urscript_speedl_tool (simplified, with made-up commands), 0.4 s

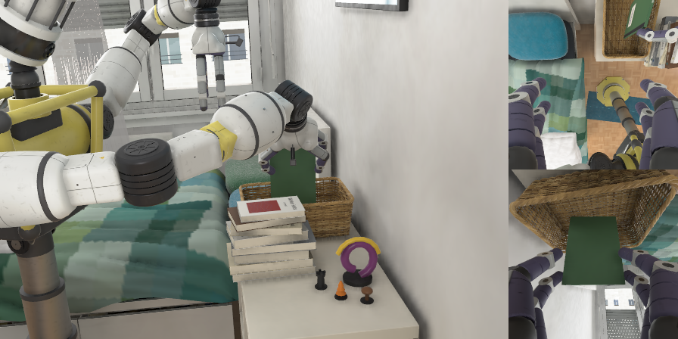R 94 516 1695, 3 71 70, -100 -1 5, 123, tips 29 -80 236, 29 68 235, -29 84 235, -29 -84 235. L -160 332 1877, 0 100 0, 6 0 -100, 202, tips 29 117 235, 29 -117 234, -29 -117 234, -29 117 234. Camera 763, -2 30 95, 100 6 0

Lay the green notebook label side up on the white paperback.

right: speedl(in_tool([-0.060, 0.023, -0.112, 0.40, 0.23, 0.45]), a=5)
right: rq_move(85)
right: set_thumb([0.000, 0.000, 0.000])
right: set_index([0.000, 0.031, 0.000])
right: set_middle([0.000, 0.021, -0.002])
right: set_ring([0.000, -0.021, -0.002])
left: speedl(in_tool([0.000, 0.000, 0.000, 0.00, 0.00, 0.00]), a=5)
left: rq_move(0)
left: set_thumb([0.000, 0.000, 0.000])
left: set_index([0.000, 0.000, 0.000])
left: set_middle([0.000, 0.000, 0.000])
left: set_ring([0.000, 0.000, 0.000])
